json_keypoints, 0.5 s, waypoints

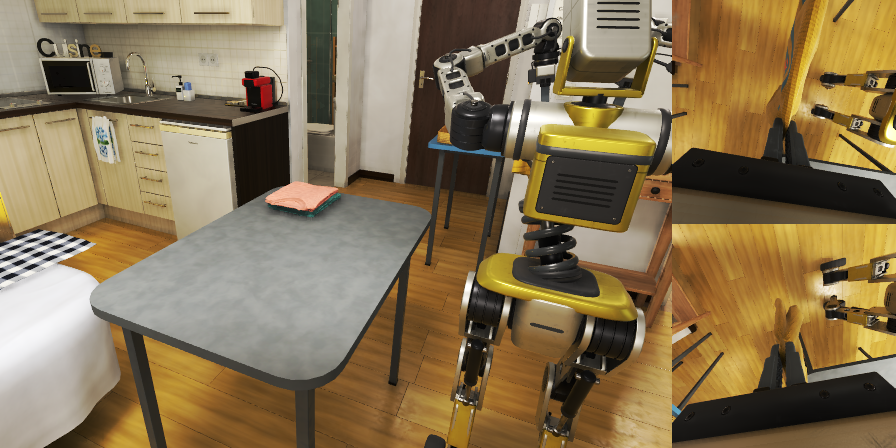R 457 -107 372, 0 9 -100, -100 1 0, 7. L 459 69 372, 0 -19 -98, -100 1 0, 6. Base. Camera -926 117 545, 83 37 -41, 41 -91 2
{"right": {"points": [456.6, -117.8, 491.8, 470.4, -106.7, 372.3, 443.5, -106.5, 372.3]}, "left": {"points": [459.8, 91.3, 489.5, 446.4, 68.8, 371.7, 472.4, 68.6, 371.7]}, "base": [0.0, 0.0, 0.000]}

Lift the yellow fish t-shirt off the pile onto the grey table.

{"right": {"points": [457.3, -117.4, 491.8, 469.9, -106.2, 372.4, 445.1, -106.0, 372.3]}, "left": {"points": [460.0, 92.2, 489.4, 447.4, 69.7, 371.6, 471.7, 69.5, 371.5]}, "base": [-5.9, -0.2, 0.091]}
